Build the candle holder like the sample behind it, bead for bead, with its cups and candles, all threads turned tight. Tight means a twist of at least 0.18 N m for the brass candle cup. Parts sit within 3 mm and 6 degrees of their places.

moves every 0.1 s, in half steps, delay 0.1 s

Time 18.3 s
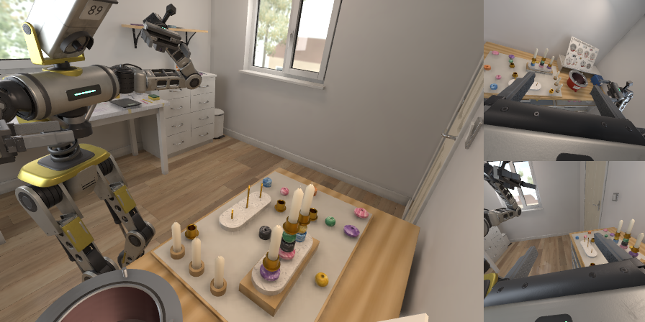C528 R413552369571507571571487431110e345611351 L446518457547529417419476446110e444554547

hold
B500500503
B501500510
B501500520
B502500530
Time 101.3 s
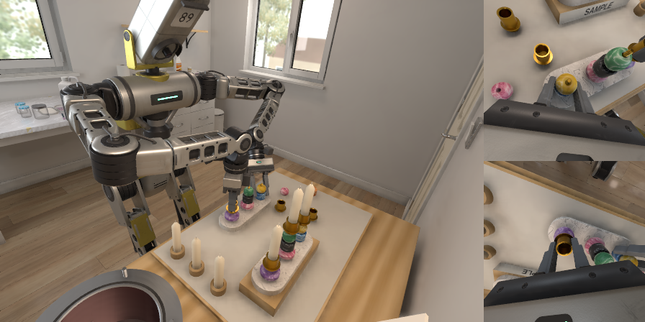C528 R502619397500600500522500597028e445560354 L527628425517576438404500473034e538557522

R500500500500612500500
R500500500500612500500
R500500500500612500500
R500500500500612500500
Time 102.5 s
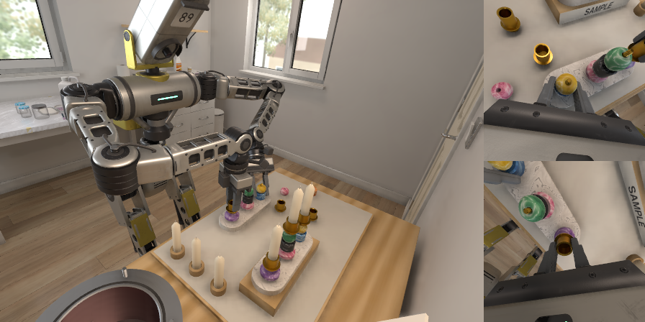C528 R502619397500600500542500409028e444565355 L527628425517576438404500473034e538557522

R500498500500612500500
R500498500500612500500
R500498500500612500500
R500498500500612500500
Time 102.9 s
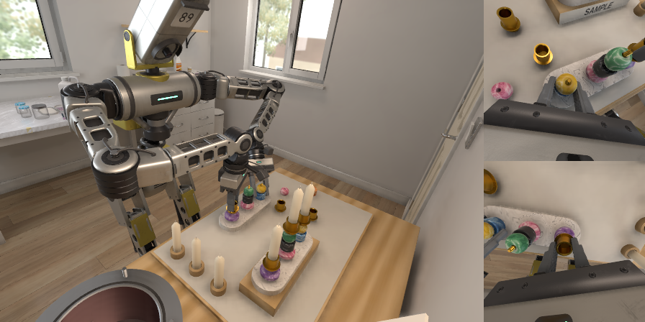C528 R502619398500600500462500408028e444568355 L527628425517576438404500473034e538557522

R500498500500612500500
R500498500500612500500
R500498500500612500500
R500498500500612500500e502522509
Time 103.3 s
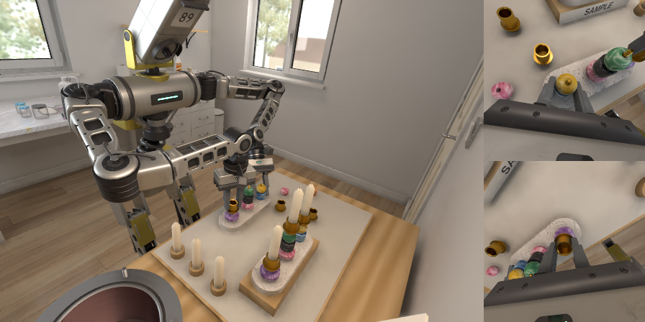C528 R502619398500600500406500466028e443571356 L527628425517576438404500473034e538557522

R500498500500612500500
R500498500500614500500
R500498500500588500500
R500498500500544500500
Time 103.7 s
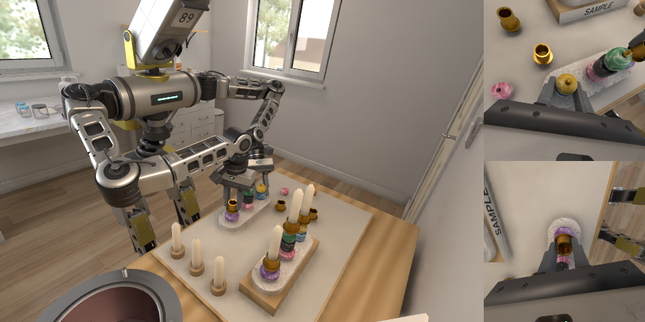C528 R502619398500600500411500546028e443575357 L527628425517576438404500473034e538557522

hold
hold
R500498500500500500511
hold
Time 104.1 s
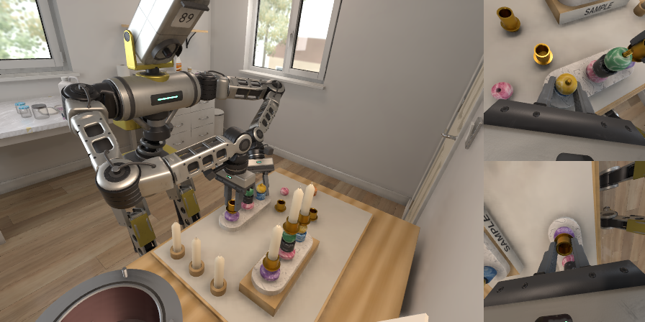C528 R502619398500600500422500563028e443576358 L527628425517576438404500473034e538557522

hold
hold
R500500500500492500500
R500500500500452500500
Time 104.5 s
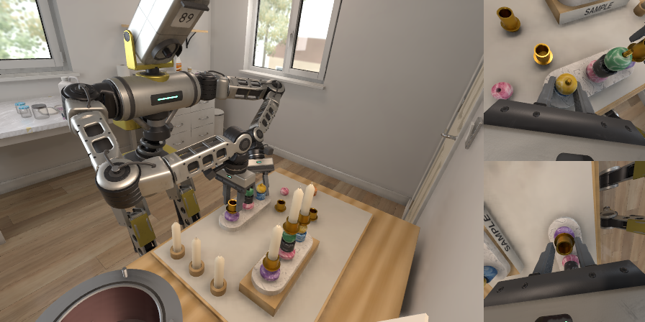C528 R502618397500600500422500562039e443576358 L527628425518576438404500473034e538557522

R500500500500412500500
R500500500500392500500
R500500500500388500500
R500500500500386500500
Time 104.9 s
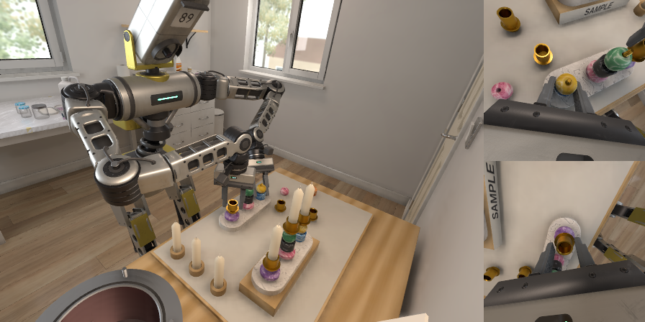C528 R502618398500600500400500503039e443573357 L527628425518576438404500473034e538557522

R498500499500386500500
R500500500500388500500
R500500500500388500500
R500500500500386500500
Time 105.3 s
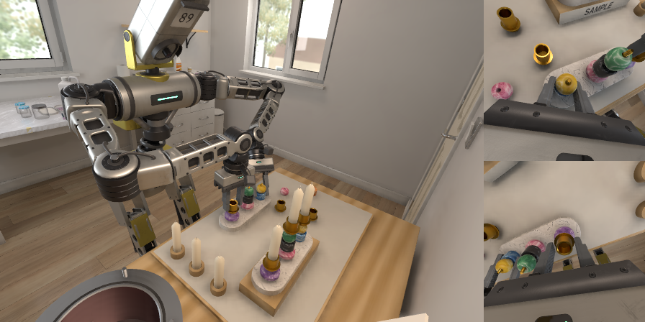C528 R502619398500600500430500428039e444570356 L527628425518576438404500473034e538557522

R498500499500386500500
R500500500500388500500
R500500500500388500500
R500500500500388500500
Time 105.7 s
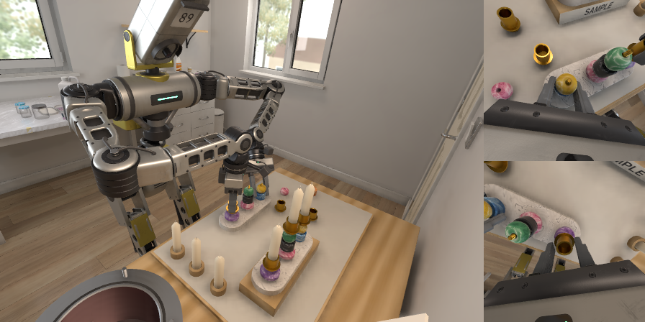C528 R502619398500600500506500400039e444567355 L527628425517576438404500473034e538557522

R500500500500386500500
R500500500500386500500
R500500500500388500500
R500500500500388500500
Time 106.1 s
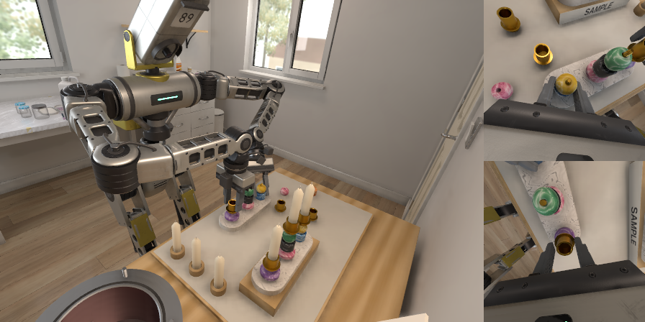C528 R502619398500600500578500438039e444564355 L527628425517576438404500473034e538557522

R500500500502386501500
R500500500502386501500
R501500498500388500500
R500500500500388500500
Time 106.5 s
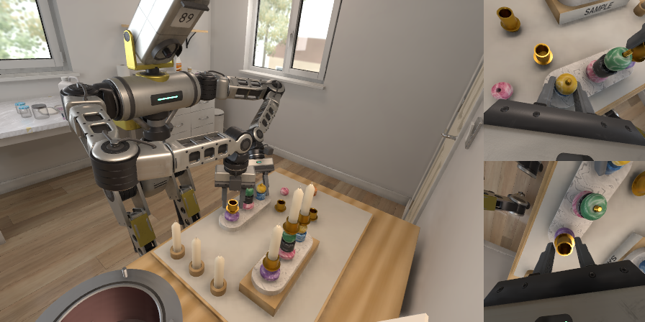C528 R502619398500600500599500516039e444563355 L527628425517576438404500473034e538557522

R500500500500386500500
R500500500500386500500
R500500500500388500500
R500500500500388500500
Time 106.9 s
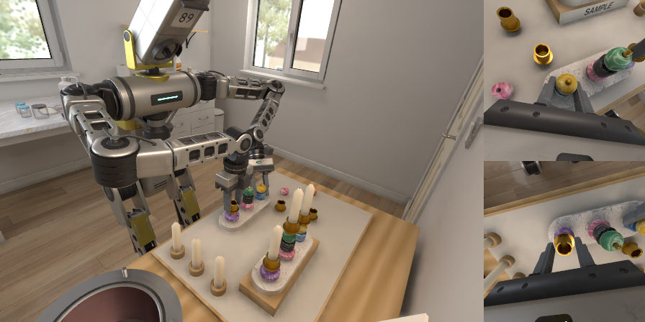C528 R502619397500600500554500584039e444561354 L527628425517576438404500473034e538557522

R500500500500394500500
R500500500500432500500
hold
hold
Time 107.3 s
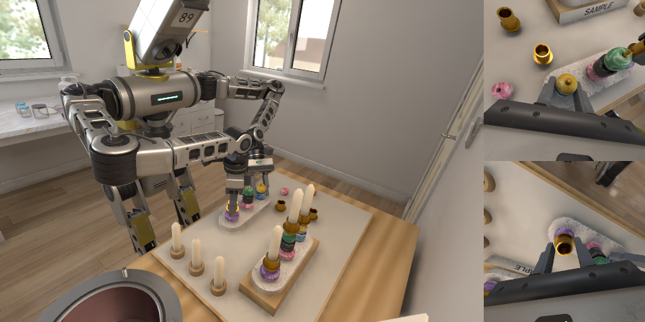C528 R502619397500600500496500600039e445560354 L527628425517576438404500473034e538557522

R500500500500500500461
hold
hold
hold
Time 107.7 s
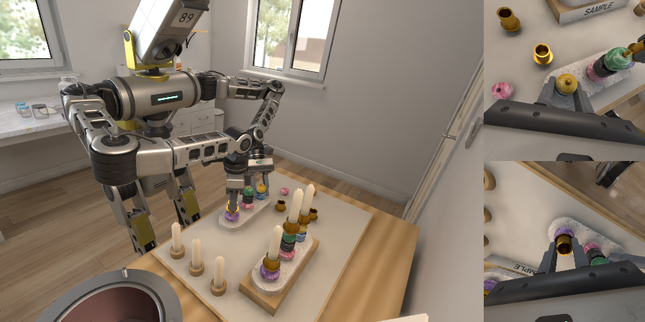C528 R502619397500600500496500600028e445560354 L527628425517576438404500473034e538557522

R500500500500508500500
R500500500500546500500
R500500500500586500500
R500500500500604500500
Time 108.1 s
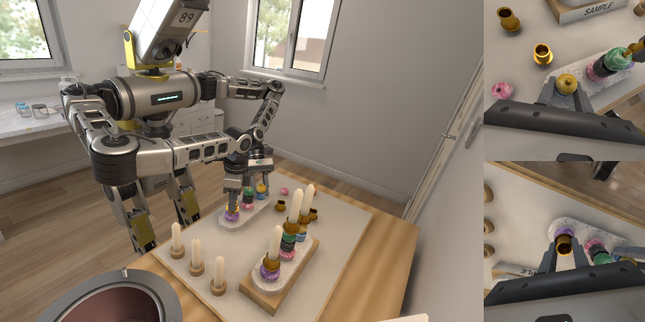C528 R502619397500600500518500598028e445560354 L527628425517576438404500473034e538557522

R500498500500608500500
R500498500500610500500
R500498500500610500500
R500498500500610500500
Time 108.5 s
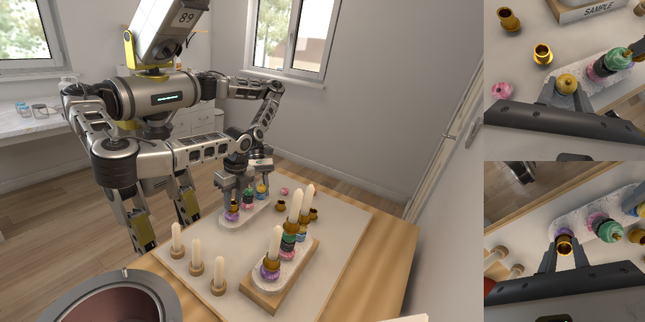C528 R502619398500600500583500555028e444561354 L527628425517576438404500473034e538557522

R500498500500610500500
R500498500500610500500
R500498500500608500500
R500498500500608500500
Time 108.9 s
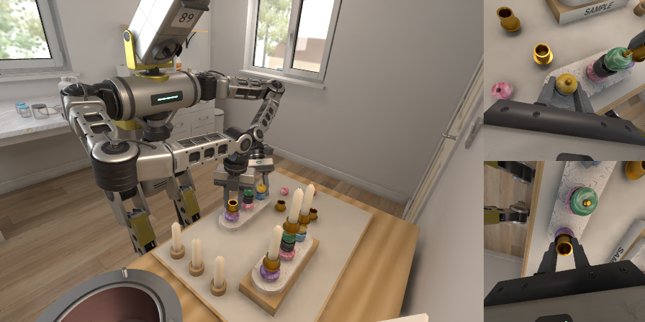C528 R502619398500600500598500478028e444563355 L527628425517576438404500473034e538557522

R500498500500610500500
R500498500500610500500
R500498500500610500500
R500498500500610500500
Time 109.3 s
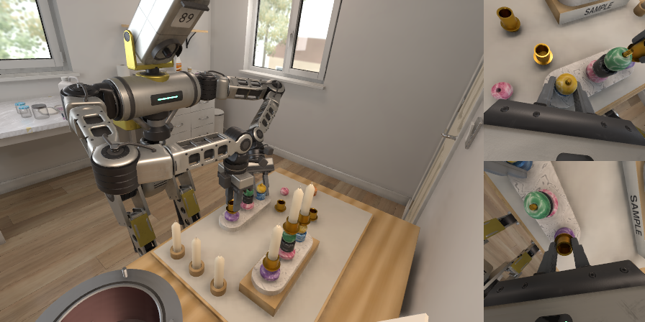C528 R502619398500600500552500414028e444565355 L527628425517576438404500473034e538557522

R500498500500608500500
R500498500500608500500
R500498500500610500500
R500498500500610500500
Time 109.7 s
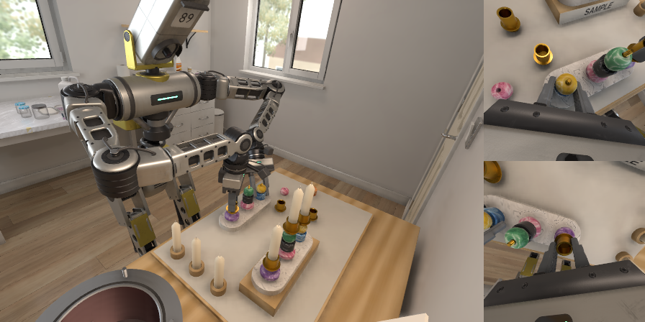C528 R502619397500600500474500403028e444567355 L527628425517576438404500473034e538557522

R500498500500610500500
R500498500500610500500
R500498500500608500500
R500498500500608500500
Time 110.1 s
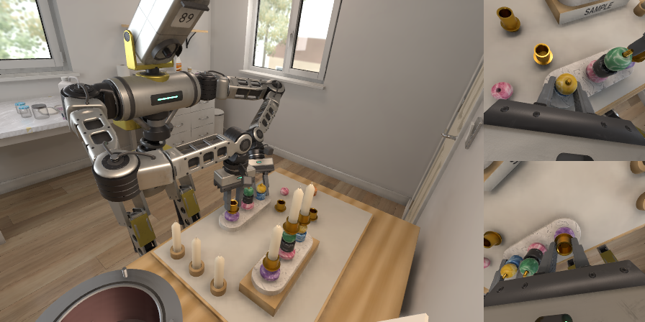C528 R502619397500600500412500452028e444570356 L527628425517576438404500473034e538557522

R500498500500606500500
R500498500500592500500
R499498502500572500500
R500498500500548500500
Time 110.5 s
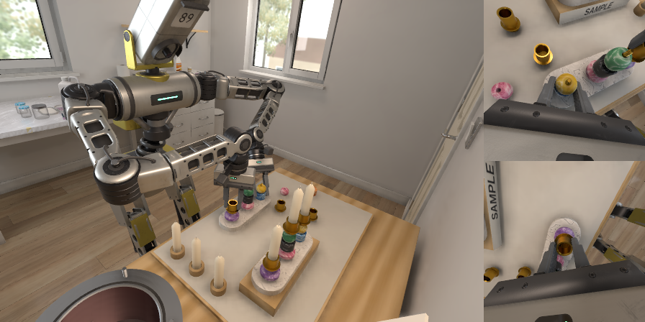C528 R502619397500600500402500520028e443573357 L527628425517576438404500473034e538557522

R502498501500530500500
hold
hold
hold
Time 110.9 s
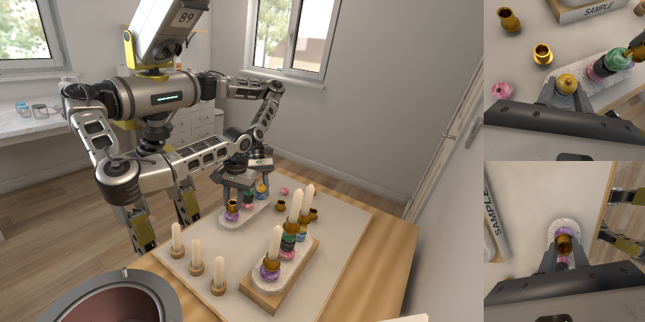C528 R502619398500600500407500537028e443574357 L527628425518576438404500473034e538557522

R502498501501502498514 L500500500499500502520
hold
R500500500500502500500
hold
hold
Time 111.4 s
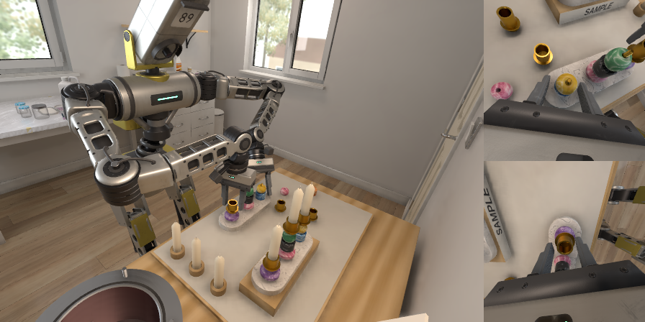C528 R502618398501600500407500538042e443573357 L527628425517576438404500473054e538557523

hold
R500500500500474500500 L502492499500498500500
R500500500500430500500 L506478493502494501500
R498500499500400500500 L509472490508486502500
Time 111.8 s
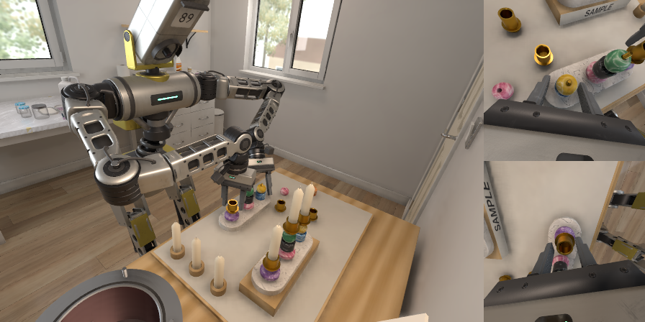C528 R502618398500600500403500524042e443573357 L527627425518577438404499472054e538557523

R500500500500390500500 L511480489513476504500
R500490500500412500500 L515486490515468506500
R500472500500456500500 L517488490516466509500
R499458498498484499500 L517488492516466509500e513482447
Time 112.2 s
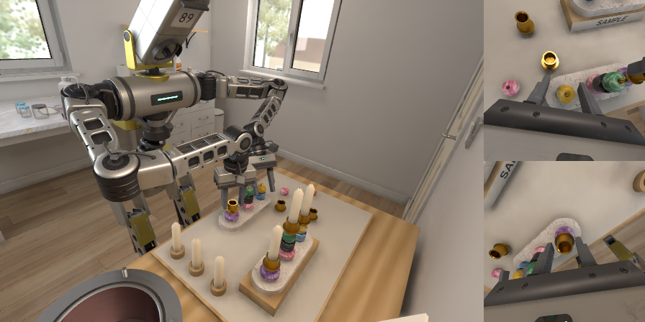C528 R502617398500600500409500458042e444570356 L530622423525583450411499455054e540554516

R495454496493488496500 L515490492516466509500e511482447
R491462495490482493500e498482493 L515492490516466511488e508484448
R487474494486476492500 L515494490513466512500e503488451
R486488492482472489500 L515492492513466514500
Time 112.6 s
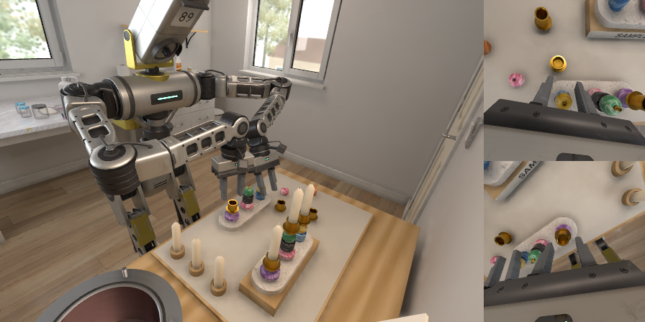C528 R501609397504600495415501448042e444565355 L533620421529590467425500434042e542551505

R484494491483470487500 L517490492513466514500
R481502493485470487517 L515492492511466513500
R483506493485470486500 L515494490511466513500
R483510495485470486500 L517494492510466515500
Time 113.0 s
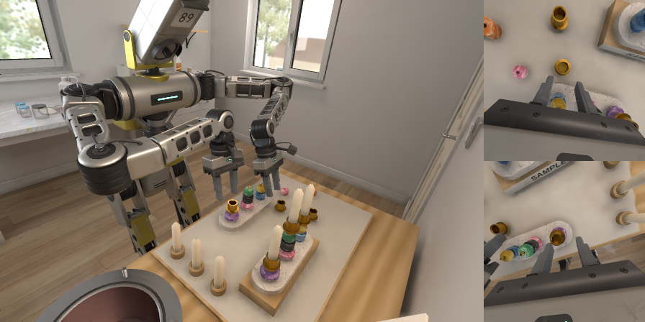C528 R497608395516598484428500430058e440563352 L536619419526595482445500417042e542549497

R485512496486470484500 L517494492508466517500
R487514494488470484500 L517494492506466516500
R487514494488472482500 L516496494506466516500
R488514497488472482500 L516498494505466518500
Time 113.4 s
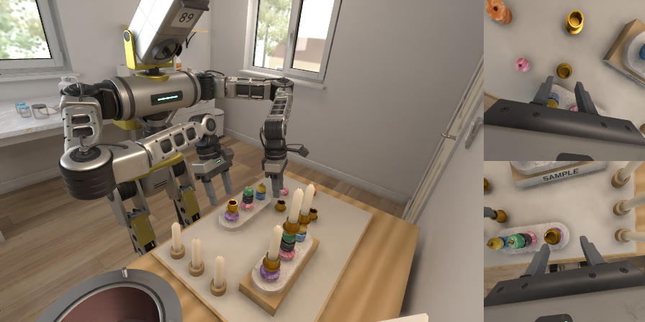C528 R494610394531593480446500416059e434564348 L540617417518598494468500405042e542549491

R488514499491470481500 L516500494505466518500
R490514499493470481500 L513508497503466518500
R490516499493470481500 L504516499501466517500
R492516500493470479500 L500518500500474515500
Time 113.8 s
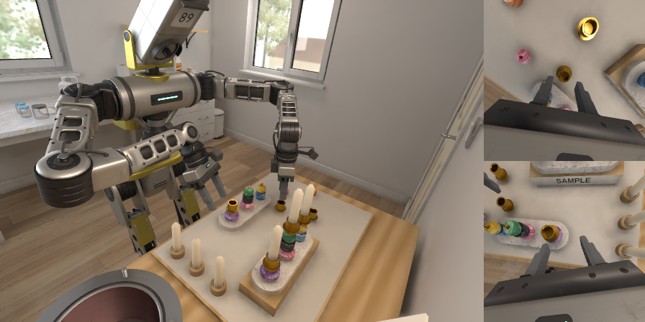C528 R492613394548586482466500406059e426566344 L543618416505600500493500400042e542551488

R492516500495470480500
R491516502498470479500
R493518504498470479500
R495520503498470479500
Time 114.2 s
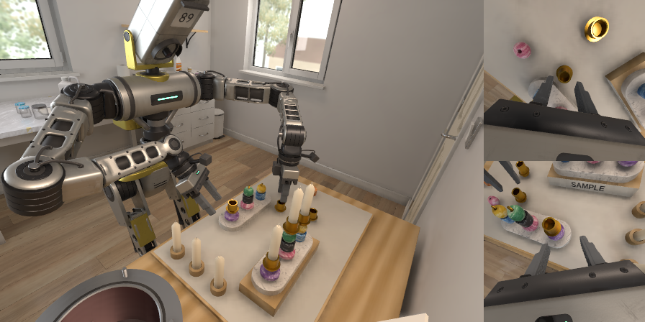C528 R490617394564576492488500401059e413569341 L543620416500600500501500400042e542553488

R501520504500470479500e442504492
R505518505502470480500
R512514508502470480500e454516502
R512510508502476484500e463524506
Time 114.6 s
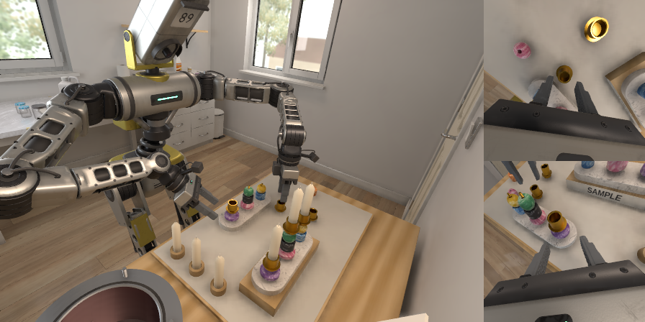C528 R490621395575566508510500401059e401570340 L543620416500600500501500400042e542553488

hold
hold
hold
R516508502 L500514500
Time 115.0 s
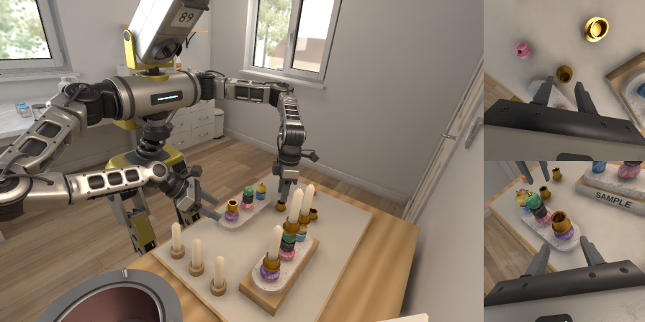C528 R492622396578562514518500402059e397574341 L543620416500600500501500400042e542553488

R534516505 L502530501
R545520509 L502540501
R545520509 L502538501
R537516508 L500530500
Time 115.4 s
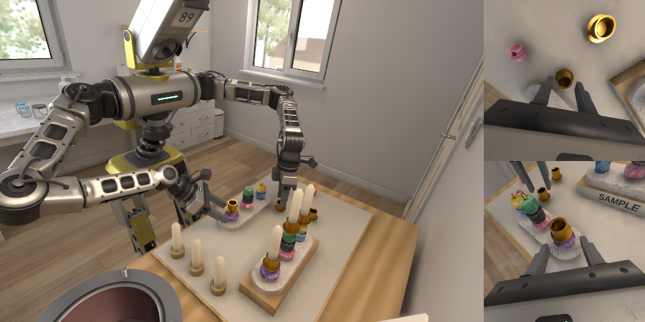C528 R499625397578562514518500402059e403576342 L543626416500600500501500400042e541555487

R526512505 L500520500
R514506502 L500512500
R506504502
hold
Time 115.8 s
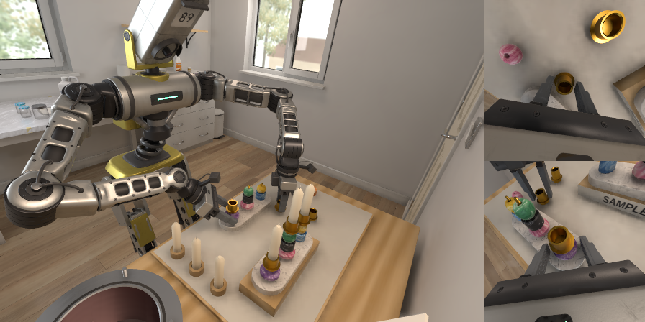C528 R504627398577562514518500402059e408579343 L543630416500600500501500400042e541558486

R500500500
hold
R500498500501500498460 L502500501500498500460
R500500500501500498460 L502500501500498500460e501492498
R499500502500500500460 L500500500500500500472
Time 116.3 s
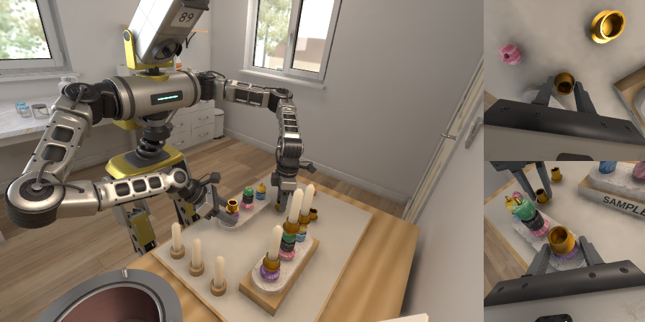C528 R504627398578561514518500402045e408579343 L543630416500600500501500400028e541558486

R500500500500500500490
R500500500500500500490
R500500500500500500490
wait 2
L500492500
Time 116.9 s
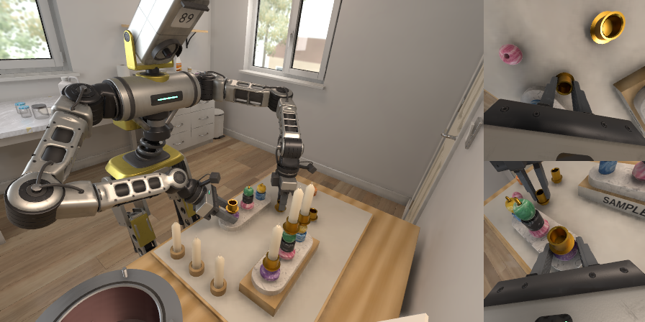C528 R504627398578561514518500402044e408579343 L543630416500600500501500400028e541557486

L500476500
L498454501500502500500
L493434504500506500500
L483424510500510500500
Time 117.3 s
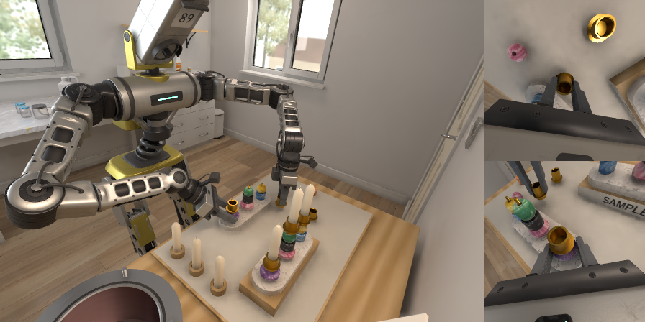C528 R504627398578561514518500402044e408579343 L543623417500600500500500400028e542554487

L469418514500512500500
L454424522500514500500
L440436529500514500500
L434458534502512501500
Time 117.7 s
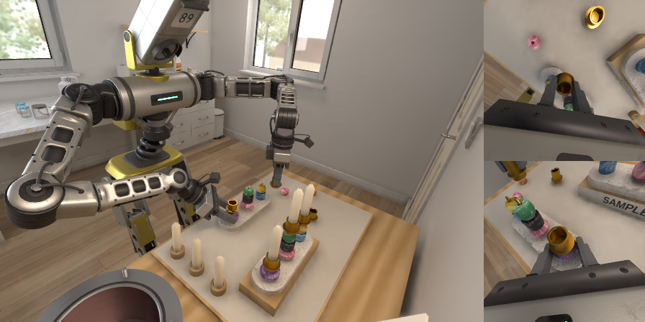C528 R504627398578561514518500402044e408579343 L535607421501600499491499400028e542547492

L438482530502512501500
L452506524501510502500
L471520515499506502500
L488522507
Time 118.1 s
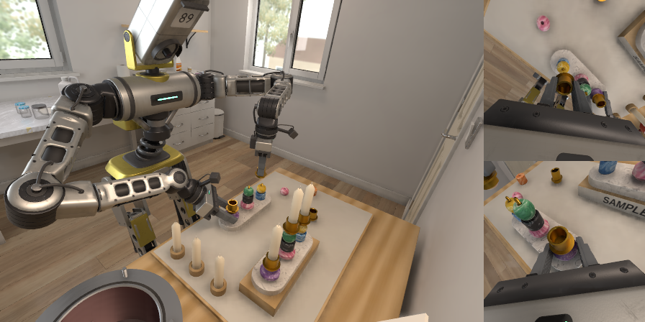C528 R504627398578561514518500402044e408579343 L523604427500600500483500401028e542544496

L498512501500502500500
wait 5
R500502500
hold
hold
L510502501
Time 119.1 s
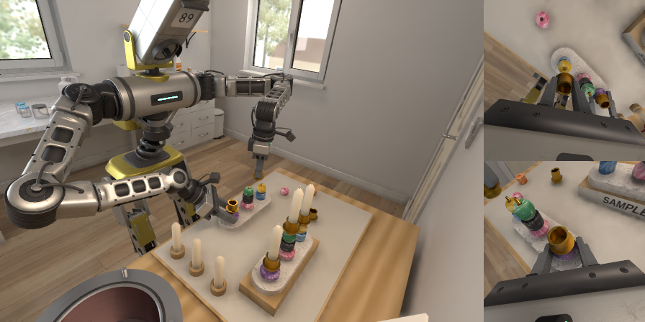C528 R504627398578561514518500402044e408579343 L523606427500600500482500402028e542546496

L522504502
L520510502
L513514499
L506514500
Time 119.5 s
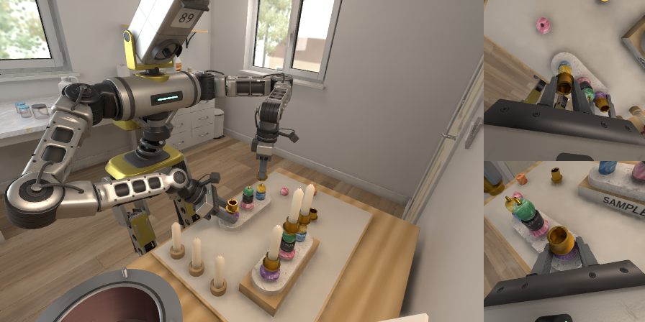C528 R504627398578561514518500402044e408579343 L526608427500600500482500402028e542546497

L502512501e500498500
L500510500
L498510499
L500510500
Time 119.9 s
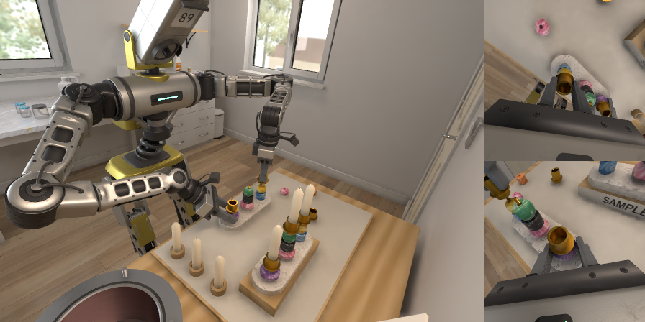C528 R504627398578561514518500402044e408579343 L526610427500600500482500402028e542547497

L500510500
hold
hold
L500502500500546500500
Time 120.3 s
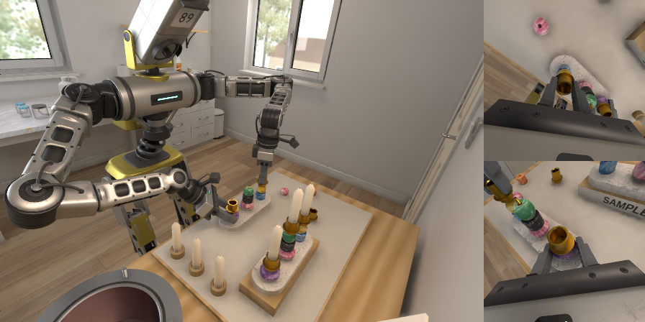C528 R504627398578561514518500402044e408579343 L526612427500600500482500402028e542548497

L500502500500592500500
L500502500500612500500
L500502500500614500500
L500502500500614500500e500496500
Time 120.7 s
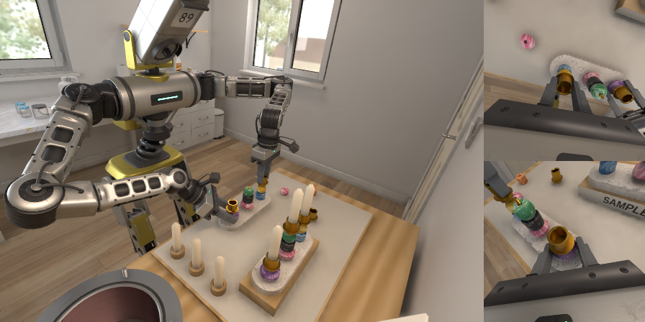C528 R504627398578561514518500402044e408579343 L526612427500600500435500424028e542548497

L500502500500612500500
L500502500500612500500
L500502500500612500500
L500502500500614500500
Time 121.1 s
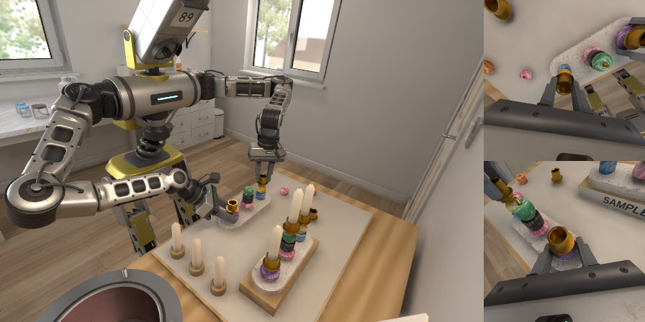C528 R504627398578561514518500402044e408579343 L526612427500600500400500497028e542548497

L500502500500614500500e500498500
L500502500500612500500
L500502500500612500500
L500502500500614500500
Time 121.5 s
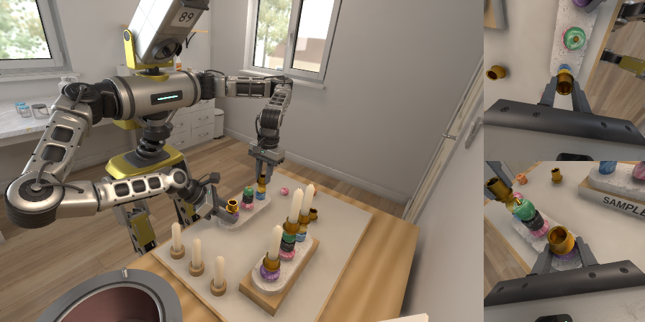C528 R504627398578561514518500402044e408579343 L526612427500600500431500572028e542548497

L500502500500614500500
L500502500500612500500e500500500
L500502500500612500500
L500502500500614500500
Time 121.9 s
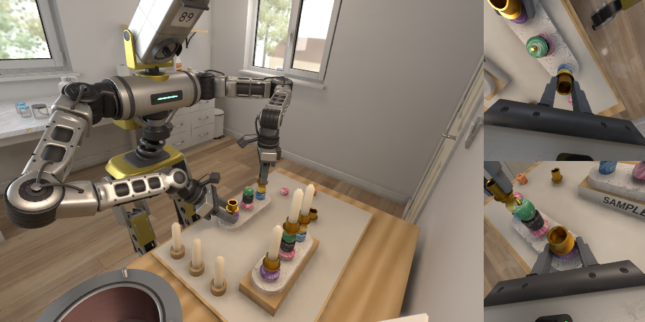C528 R504627398578561514518500402044e408579343 L526612427500600500507500600028e542549497

L500502500500614500500
L500502500500612500500e499494502
L500502500500612500500
L500502500500614500500
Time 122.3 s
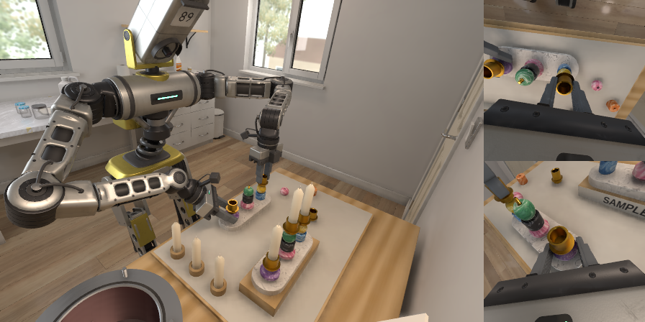C528 R504627398578561514518500402044e408579343 L526612427500600500578500562028e542549497

L500502500500606500500
L500502500500566500500
L500502500500524500500
hold
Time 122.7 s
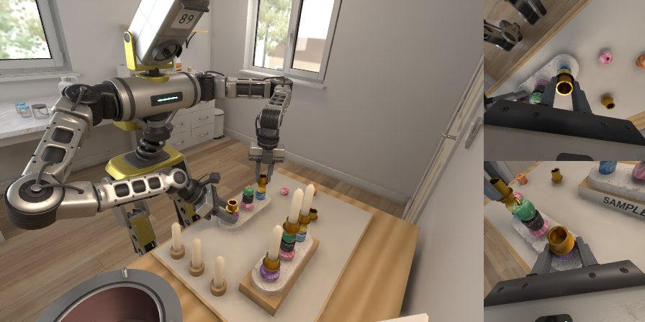C528 R504627398578561514518500402044e408580343 L526612427500600500600500497028e542549497

hold
L500502500500500500511
hold
hold
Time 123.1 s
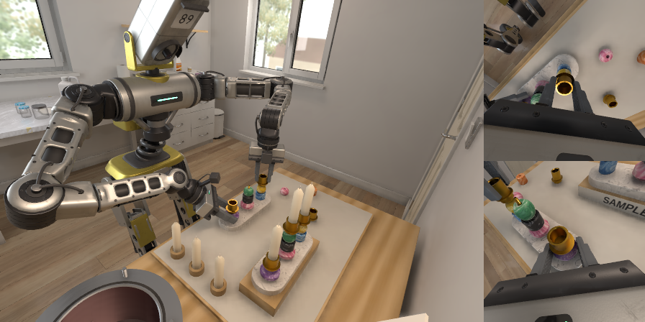C528 R504627398578561514518500402044e408580343 L526612427500600500600500495039e542549497

hold
L500500500500492500500
L500500500500454500500
L500500500500412500500
